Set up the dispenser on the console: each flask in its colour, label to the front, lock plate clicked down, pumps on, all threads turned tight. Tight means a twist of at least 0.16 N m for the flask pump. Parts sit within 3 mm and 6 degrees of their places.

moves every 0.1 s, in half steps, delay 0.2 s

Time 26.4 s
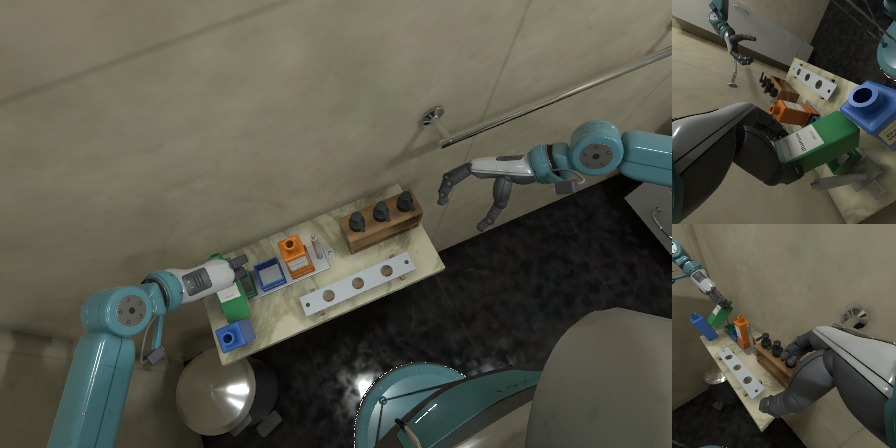C565 R544667332457576452425500567068t515506624i521588625m504588625e647620307 L432675308484591539408500462040t515481624i521427625m504425625e416627212

hold
hold
L500498500504500502500
L499498502505500502500
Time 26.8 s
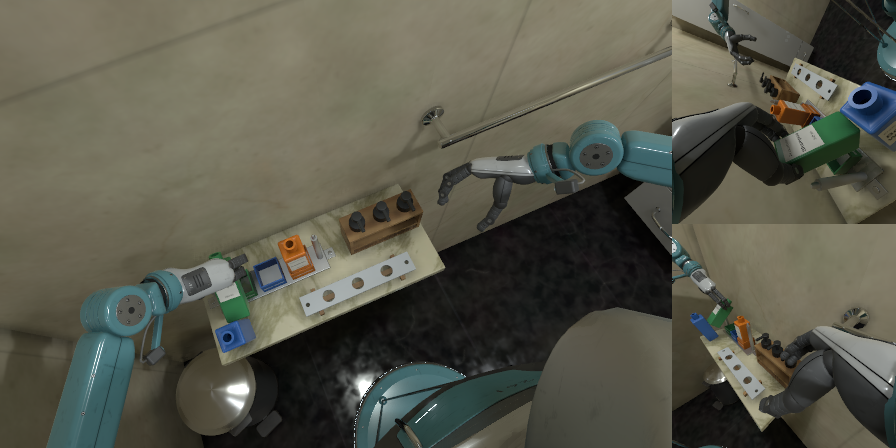C565 R544667332457576452425500567068t515506624i521588625m504588625e647620307 L432675308484591539408500462040t515481624i521427625m504425625e416627212

L498500504509500504500
L499498506511500505500
L499498506513500506500
L497496507515500507500
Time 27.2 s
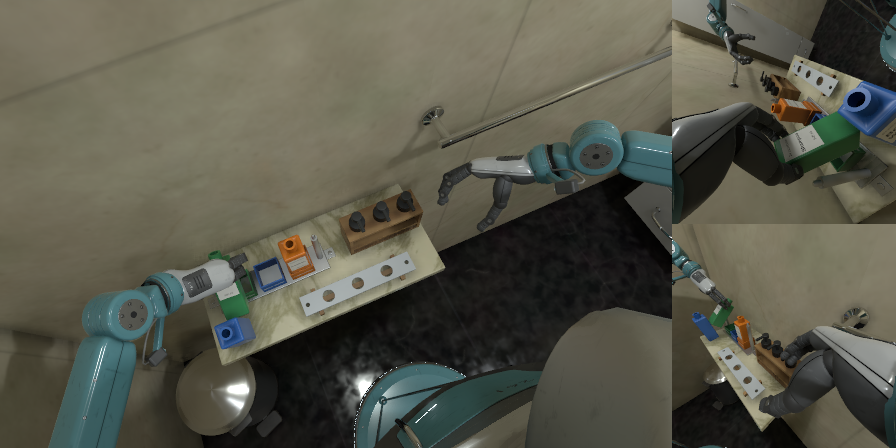C565 R544667332457576452425500567068t515506624i521588625m504588625e647621307 L432675309481587546408500462040t514481624i521427625m504425625e416628210

L497498507516500507500
L499498506516500507500
L515500507523500508500
L532498508529500509500
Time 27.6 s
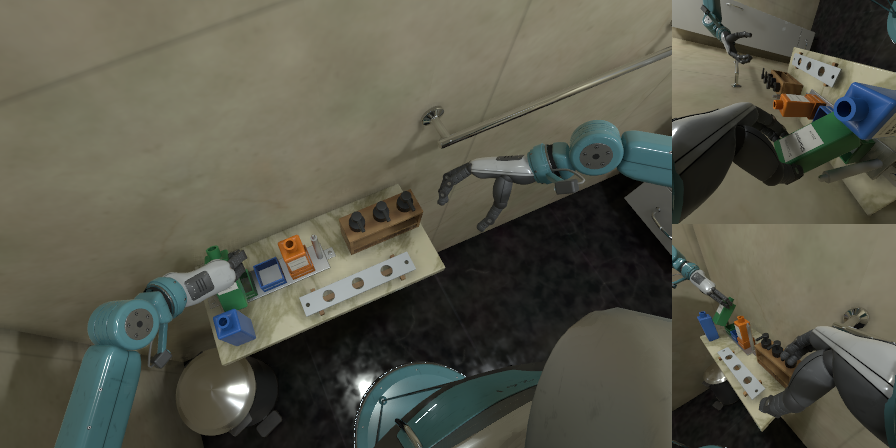C565 R544667332457576452425500567068t515506624i521588625m504588625e647621307 L431674311477581555408500462041t515481624i521427625m504425625e417628207

L545498507537500510500
L553498504542500510500
L557500490543502511500
L557502475541502512500
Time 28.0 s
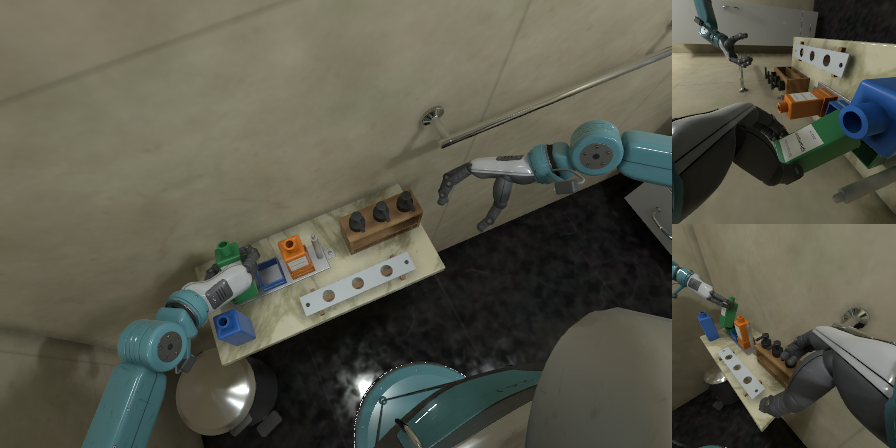C565 R544667332457576452425500567068t515506624i521588625m504588625e647621307 L441673313472559576407504462041t515481624i522427625m504425625e419632201

L552502453533500508500t502476494i499515497
L545504434525500507500
L539514428519502506500
L532526433515502505500
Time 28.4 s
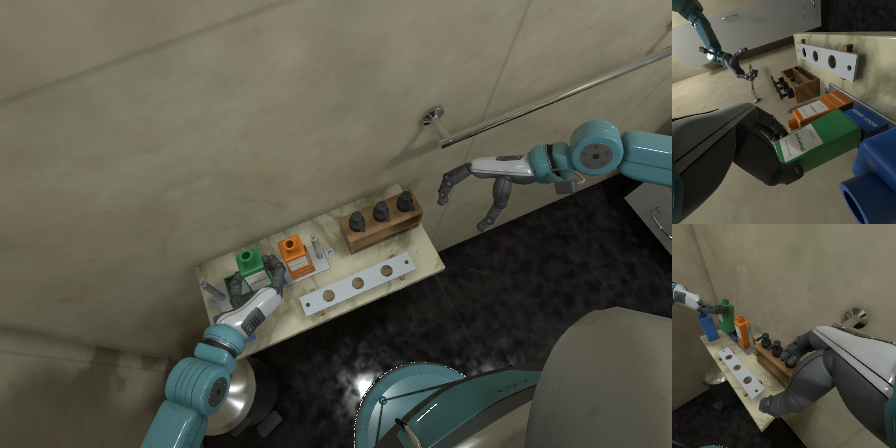C565 R544667332457576452425500567068t515506624i521588625m504588625e647621307 L451674302469538587407507464041t515481624i521427625m504425625e425636188

L521544457512500503500
L509554480
L503548493
L501532498
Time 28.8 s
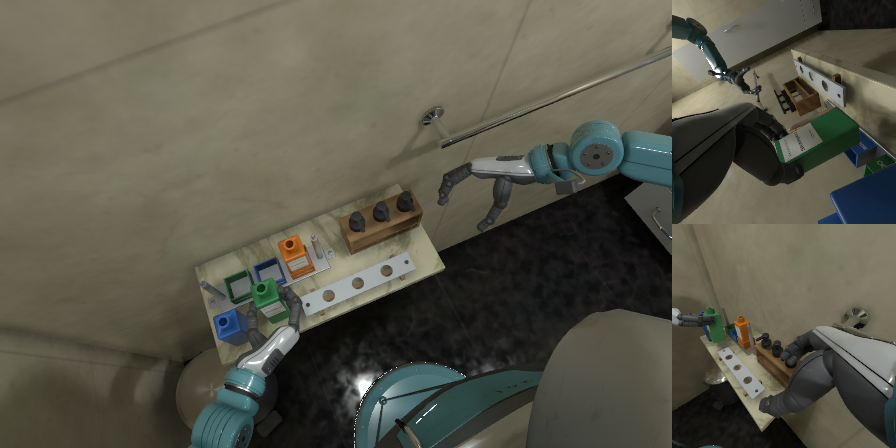C565 R544667332457576452425500567068t515506624i521588625m504588625e647621307 L455681295469531590407508465041t516481624i521426625m504425625e428637181

L500516500
hold
hold
L500500500
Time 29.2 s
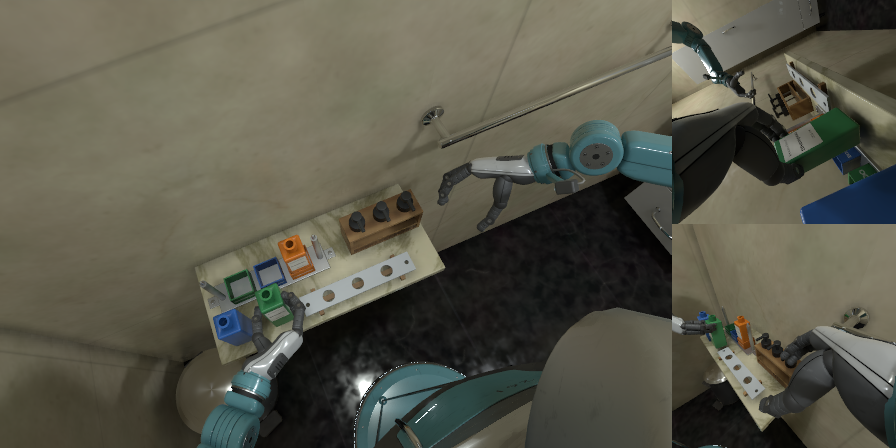C565 R544667332457576452425500567068t515506624i521588625m504588625e647620307 L455686294469532590407508465040t516481624i521426625m504425625e428638182

L500500500502500501500
L503506497506500505500
L504510495512502508500
L504510495510502507500
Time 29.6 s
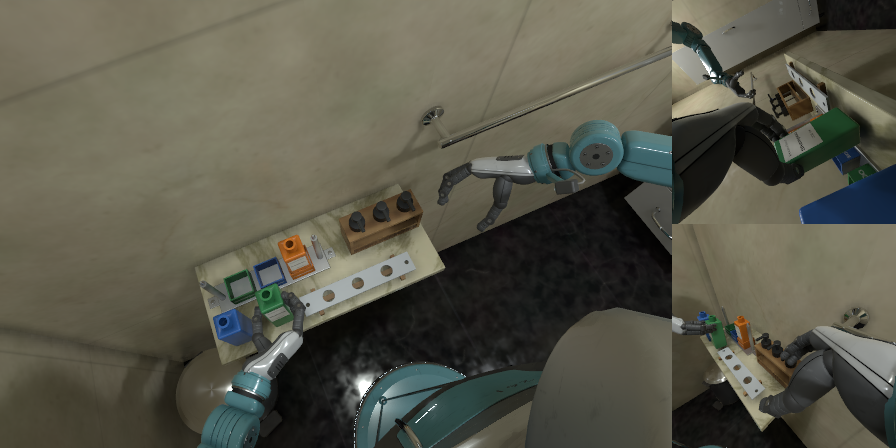C565 R544667332457576452425500567068t515506624i521588625m504588625e647620307 L455686294468529590407507465040t516481624i521426625m504425625e428638182

L501508498
L500508500
hold
L500502500
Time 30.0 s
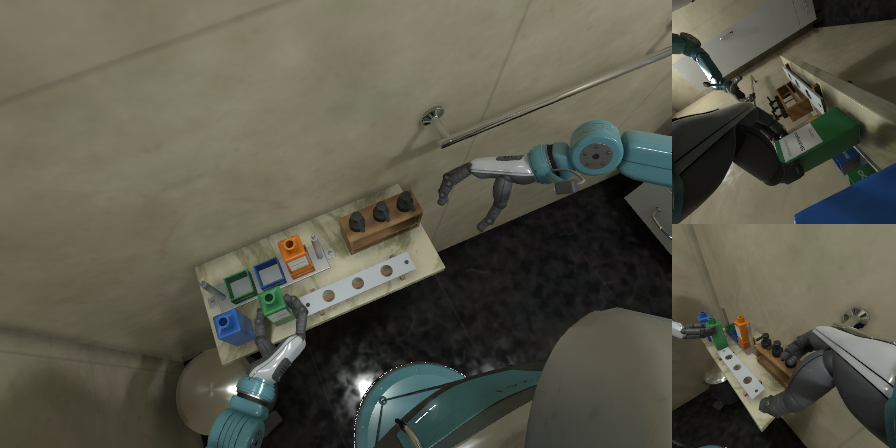C565 R544667332457576452425500567068t515506624i521588625m504588625e647620307 L456688294468524592406506466040t516481624i521426625m504425625e429640183

hold
hold
hold
hold
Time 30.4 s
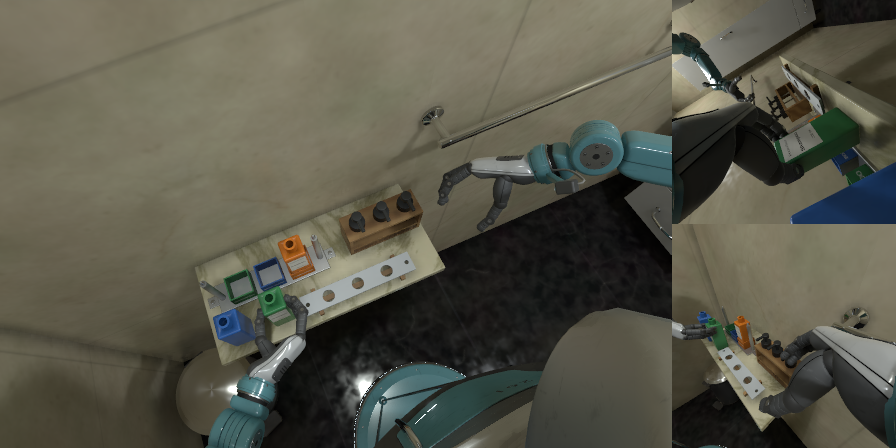C565 R544667332457576452425500567068t515506624i521588625m504588625e647620307 L456689294468524592406506466040t516481624i521426625m504425625e429640183

L500502500
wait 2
L499502502500498500500t500481496i499511498m501507498
Lt500494499i500504499m500502499
L500502500500498500500t500501500i500499500m500499500
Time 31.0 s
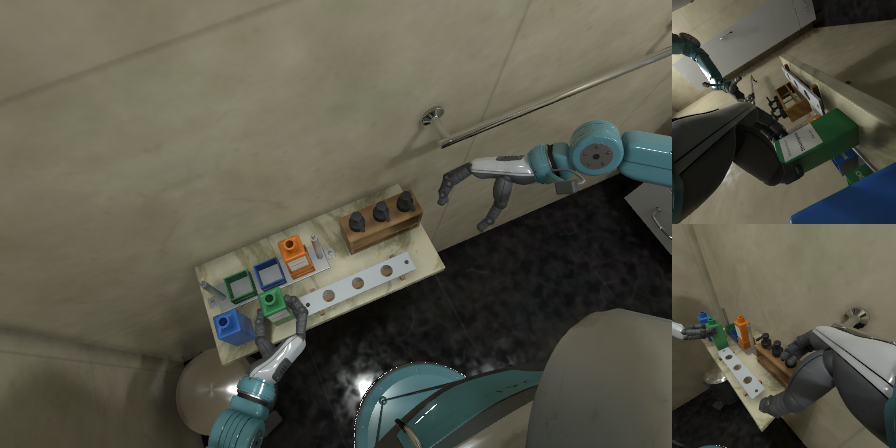C565 R544667332457576452425500567068t515506624i521588625m504588625e647620307 L456689294468524592406506466041t515481624i521426625m504425625e429640183

L500500500498498499500t501501500i500499500m500499500
L500500500486500496500t501501500i500498500m500498500
L499498502473502492500t501501500i500497500m500497500
L498496504464502488500t501505500i500494500m500494500
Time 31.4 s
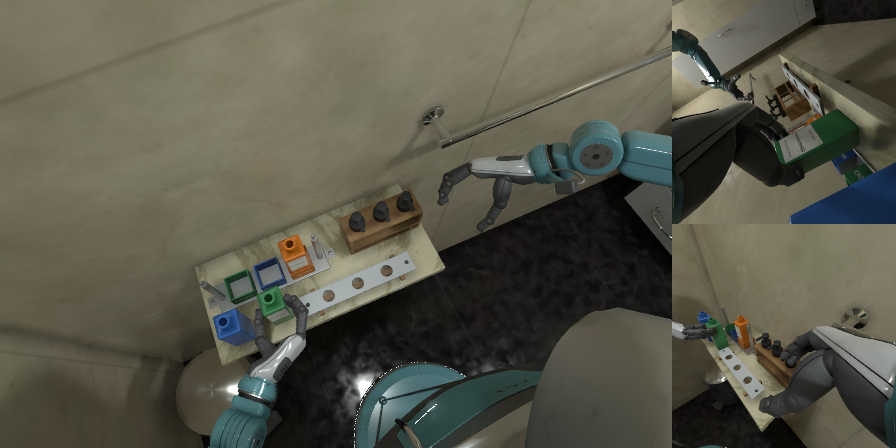C565 R544667332457576452425500567068t515506624i521588625m504588625e647621307 L456689294467528590407506464045t515484624i521425625m504423625e430640182

L500496504457500488500t500509500i500492500m500492500
L499496506456498487500m500494500e501508512
L498496504457498488500t500503500m500497500
L498496504463500490500
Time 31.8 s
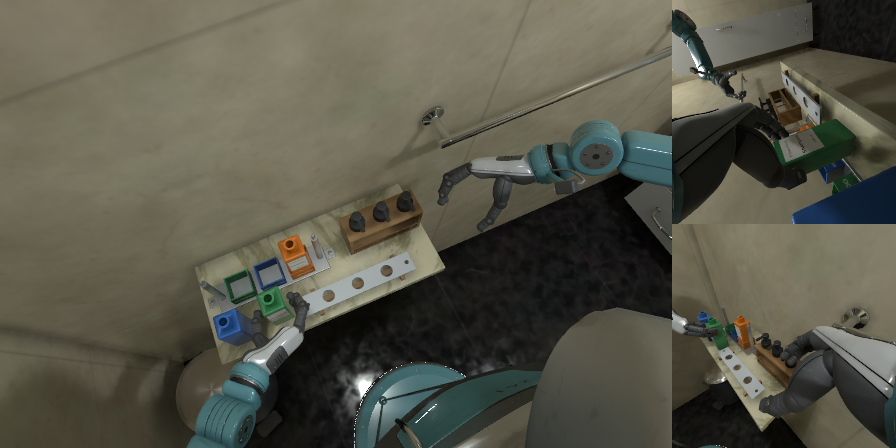C565 R544667332457576452425500567068t515506624i521588625m504588625e647620307 L456689294471556578407503463060t515492624i521417625m504416625e428639184

L498498504469500491500i500499500
L498500504476500494500t500499500
L499500502485500495500
L500500500493500497500
